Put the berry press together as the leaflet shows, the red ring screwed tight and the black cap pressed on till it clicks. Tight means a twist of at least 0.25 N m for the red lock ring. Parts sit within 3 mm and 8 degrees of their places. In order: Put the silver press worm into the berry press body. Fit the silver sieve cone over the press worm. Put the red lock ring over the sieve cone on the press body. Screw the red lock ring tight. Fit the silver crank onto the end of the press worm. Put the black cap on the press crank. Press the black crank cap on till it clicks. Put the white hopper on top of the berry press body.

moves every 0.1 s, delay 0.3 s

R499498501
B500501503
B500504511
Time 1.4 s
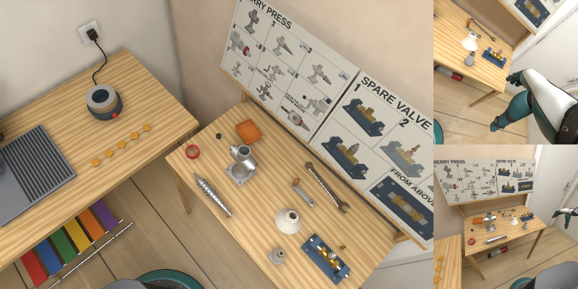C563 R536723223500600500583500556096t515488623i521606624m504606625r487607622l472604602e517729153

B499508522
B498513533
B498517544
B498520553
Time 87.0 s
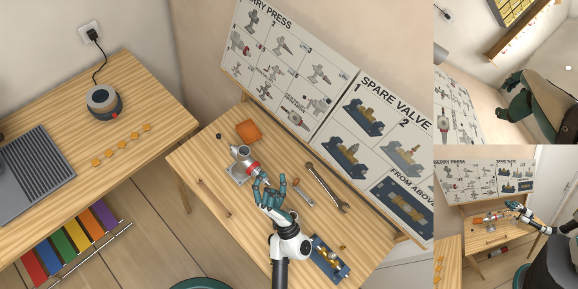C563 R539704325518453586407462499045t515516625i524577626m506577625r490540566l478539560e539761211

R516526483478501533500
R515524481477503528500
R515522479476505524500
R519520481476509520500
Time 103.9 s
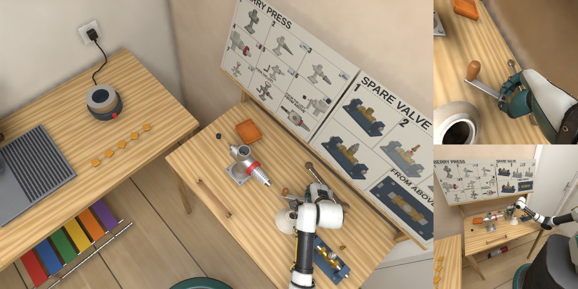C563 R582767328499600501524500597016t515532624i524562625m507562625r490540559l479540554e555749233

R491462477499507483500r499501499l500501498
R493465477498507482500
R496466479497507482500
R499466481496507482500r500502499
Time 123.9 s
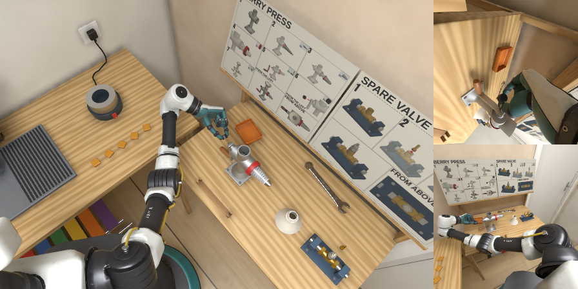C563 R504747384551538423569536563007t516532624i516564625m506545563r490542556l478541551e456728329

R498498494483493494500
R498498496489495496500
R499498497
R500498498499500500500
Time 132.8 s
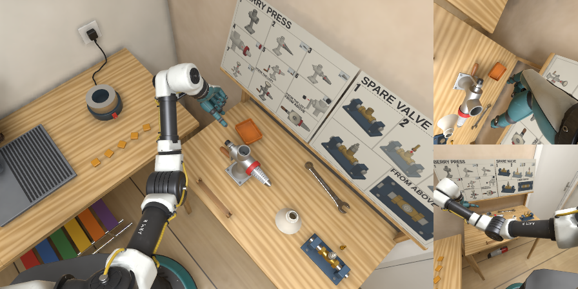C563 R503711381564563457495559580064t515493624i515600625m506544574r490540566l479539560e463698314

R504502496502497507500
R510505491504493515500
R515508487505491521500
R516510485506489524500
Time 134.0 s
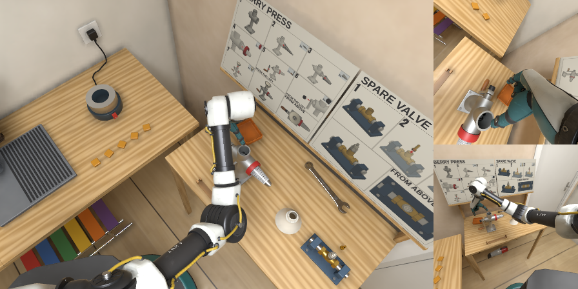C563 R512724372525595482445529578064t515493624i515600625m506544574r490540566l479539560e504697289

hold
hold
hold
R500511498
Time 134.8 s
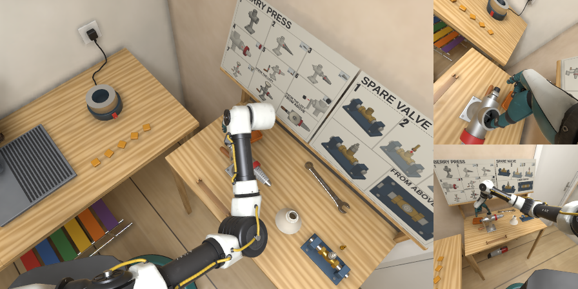C563 R513727369511599488436517575064t515493624i515600625m506544574r490540566l479539560e512692282

R498509499
R498504500
R497503501
R497505501
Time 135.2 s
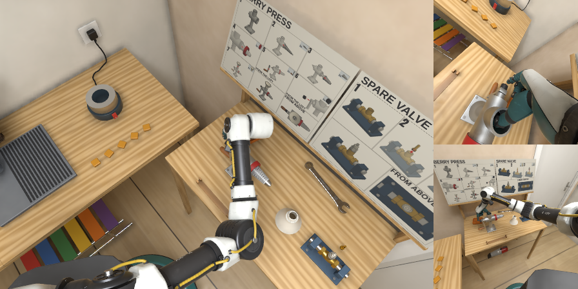C563 R514738368511599487436517575064t515493624i515600625m506544574r490540566l479539560e511696281

R498507500t500503501
R499509500
R499511499t501512502i500496500
R499511498t501506502i500490500
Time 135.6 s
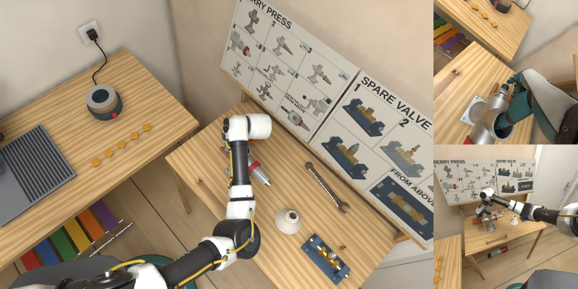C563 R513740369511599487436517575067t515490623i515600625m506544574r490540566l479539560e509698282

R500511498t501506502i500489500
R501512498i500490500
R501512498t501510502i500500501
R501513498t501519504i500492501m500500498r500500498l500501498
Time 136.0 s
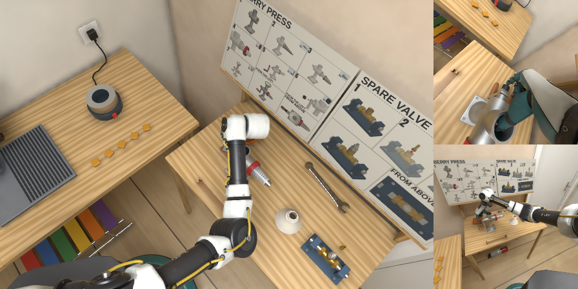C563 R513741369513598486436519575067t514487622i515595626m506544574r490540566l479539560e508699283

Rt501529504i501481500m500500497r500500497l501500497
Rt502537504i502473498m500500497r500500497l501500497
R501511497m500500497r500500497l501501497
R501508497t502537503i501474498m500500497r500500497l501501497
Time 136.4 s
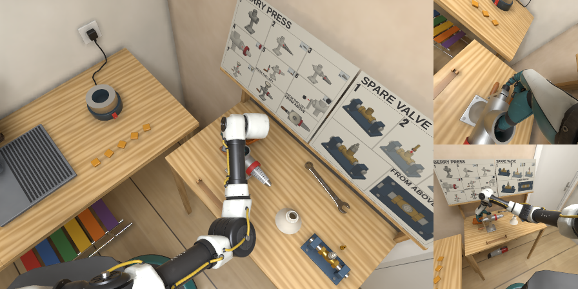C563 R513741369513598486436519575065t514487622i515591626m506544574r490540566l479539559e507699283

R501505498t502528504i501481499r500500498l500500499
R500500498t501508502i500493500m500500501r500500501l500499501
R500495498t501497499i501501500m500500502
R500490499t501495499i500502500r500500502
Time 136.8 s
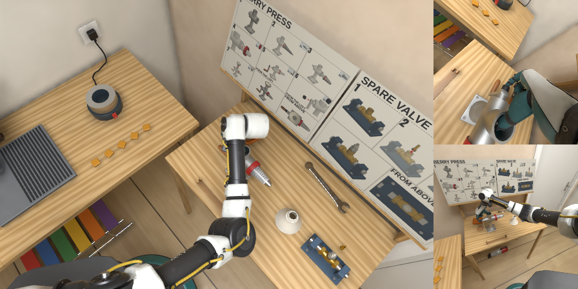C563 R513741369513598486436520575062t513489623i515588626m506544570r490540561l479540555e507699283

R499486499l500500501
R499487498
hold
Rt498496498
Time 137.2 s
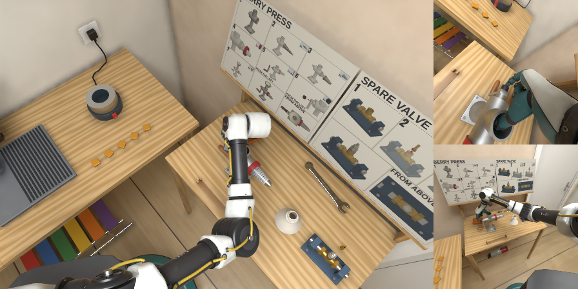C563 R513739369512598486436518575063t514490623i516591626m506544571r490540562l479539556e509698282

Rt498495498
Rt498494498
R500490498t497494498
R500474497
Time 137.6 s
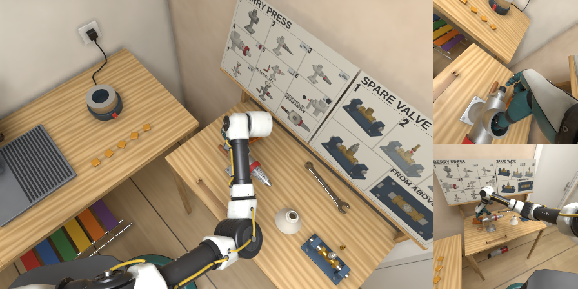C563 R513737369511599487436517575064t515489623i515591626m506544571r490540563l479539557e510696281

R501469490499495497500t500508501i500501499m500500503r500500503l500500503
R503480477496487491500t500509501
R504496466493481486500t501508501m500500503
R503506463492479484500t501507500
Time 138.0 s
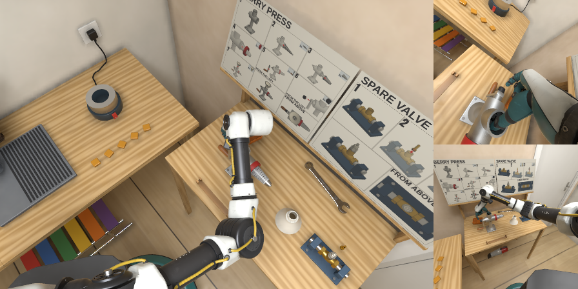C563 R513733369511599487436517575064t515488623i515591626m506544571r490540563l479539557e511695281

R503510464492479484500t500503501i499498501
R504511464492479483500t500508501i500492501m500500498r500500499l501500499
R504512465492478483500t500502500i499500500m499500500r499500500l501500500
R504512465491478484500i500503499
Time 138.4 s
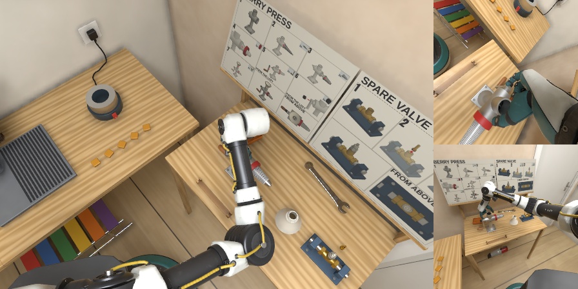C563 R516730357530594485425534557055t515498624i515592625m506544574r490540566l478539560e517690276

R504512467491479485500m500500501r500500501
R505512468491479484500
R505513469491478484500
R505513470491478485500
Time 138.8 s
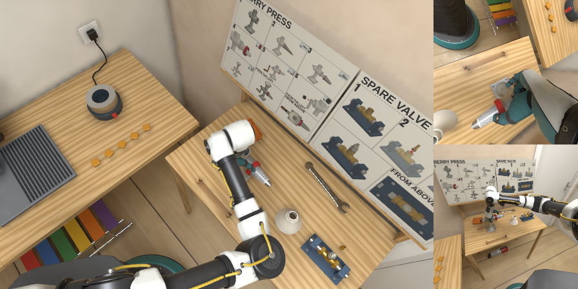C563 R518735343556582488423557527049t515503625i515590626m506544574r490540566l479539559e522687267

R506514471491478485500
R506514474491478485500
R506514476490478485500
R506514478490479486500
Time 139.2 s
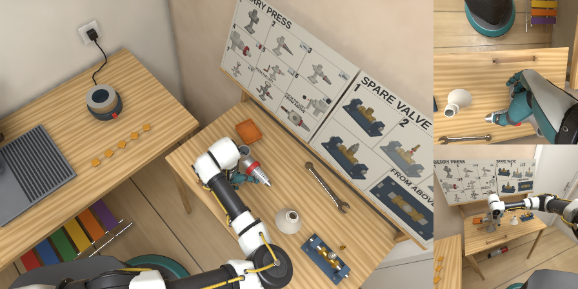C563 R522740331575566500434575496051t515502624i515592625m506544574r490540566l479539560e525684260

R507513479489479486500
R508512481488479485500
R508511481486479485500
R508509481485480486500
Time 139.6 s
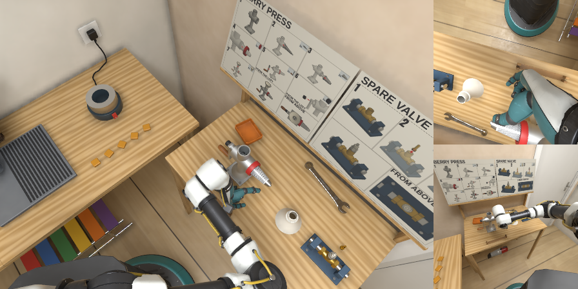C563 R525746321585551517456584468051t515502624i515592625m506544574r490540566l479539560e521695251

R509507482484481486500
R509507482483482486500
R509506482483483486500
R509504482482483486500
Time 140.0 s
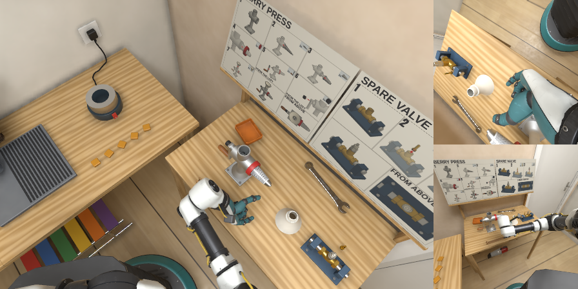C563 R529750314585539535487581443051t515502624i515592625m506544574r490540566l479539560e511709240

R510502483481484486500
R510502483481484486500
R510501483481485486500
R510500483480485486500
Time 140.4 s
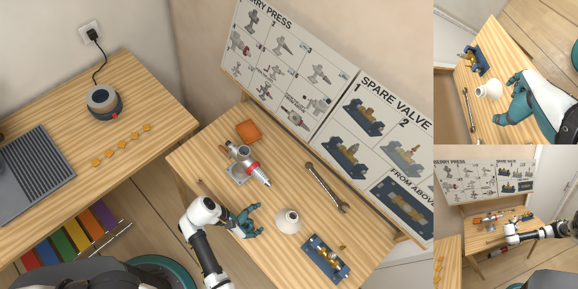C563 R533753307582533548518564425051t515502624i515592625m506544574r490540566l479539560e505714230

R510499484480486486500
R510499484481487486500
R508499485482488487500
R507499488485490489500
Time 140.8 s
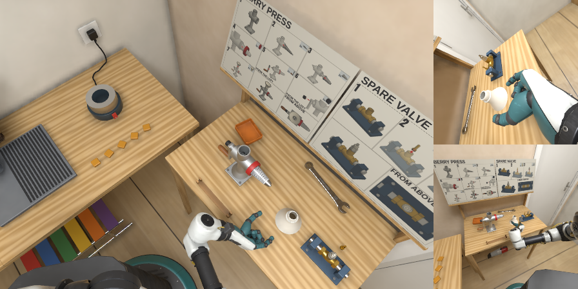C563 R538754300576532556546535418051t515502624i515592625m506544574r490540566l479539560e503713221

R504499493490494493500
R501498497495497497500
hold
hold
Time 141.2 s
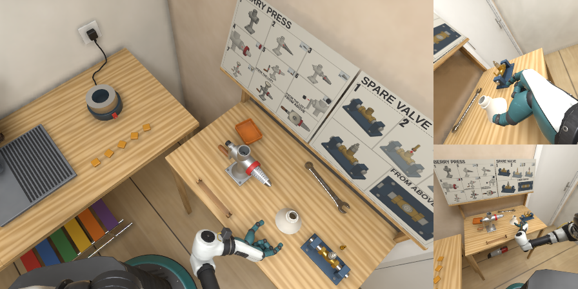C563 R542754294572534561563505423051t515502624i515592625m506544574r490540566l479539560e504709215

hold
R499499501
hold
R505501505
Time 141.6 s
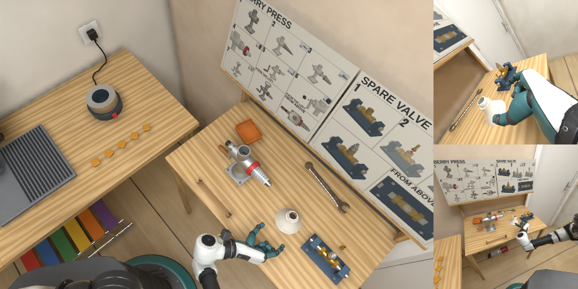C563 R542754293571535561565500424051t515502624i515592625m506544574r490540566l479539560e504708214

R514505513
R522508521
R526510524
R524509522
R520508517500501500500
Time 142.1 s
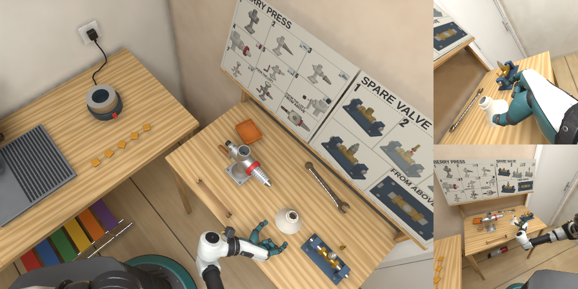C563 R546756296571534561565500424051t515502624i515592625m506544574r490540566l479539560e505709216

R515506514
R512505512
R511504512
R511504511
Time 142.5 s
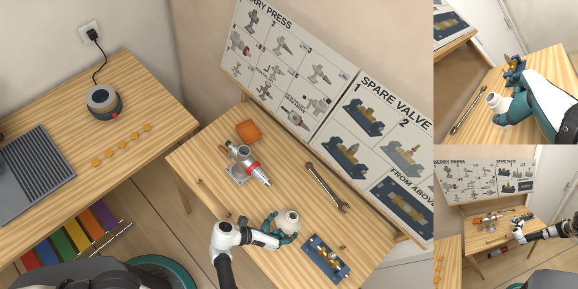C563 R556760304572534561565500424051t515502624i515592625m506544574r490540566l479539560e506711224

R509503509
hold
hold
hold
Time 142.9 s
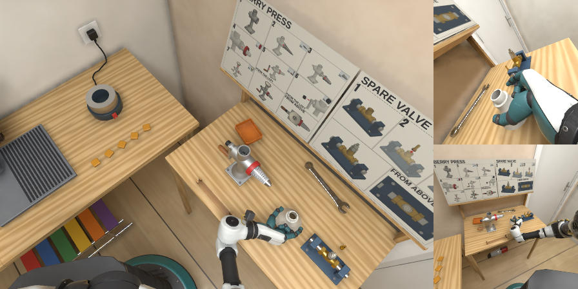C563 R562763309572534561565500424051t515502624i515592625m506544574r490540566l479539560e505713230

hold
R499499501
R498499502
hold
hold
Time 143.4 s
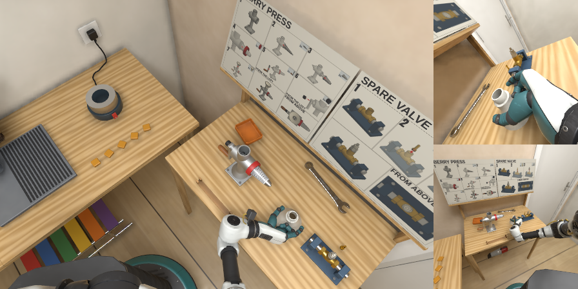C563 R562763309572534561565500424051t515502624i515592625m506544574r490540566l479539560e505714230

hold
Rt500505500i500493500
hold
Rt500505500i500493500
Rt500505500i500494500
